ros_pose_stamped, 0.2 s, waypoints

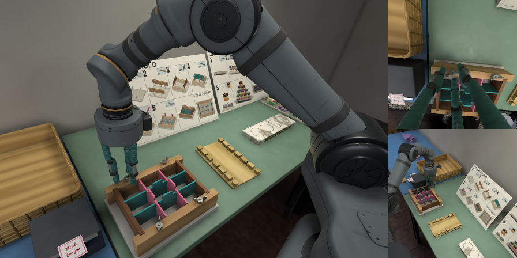R 551 49 85, 1 1 -100, 64 -77 0, 36. Base. Camera 163 256 539, 52 -64 -57, -74 -67 8
pose: {position: {x: 0.5505, y: 0.0490, z: 0.0852}, orientation: {x: -0.941, y: -0.338, z: -0.004, w: 0.002}}
gripper: {position: 0.0359}
base: {forward: 0.0000, left: 0.0000, turn_left: 0.000}

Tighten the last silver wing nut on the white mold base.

pose: {position: {x: 0.5503, y: 0.0494, z: 0.0851}, orientation: {x: -0.941, y: -0.339, z: -0.004, w: 0.001}}
gripper: {position: 0.0358}
base: {forward: 0.0000, left: 0.0001, turn_left: 0.000}
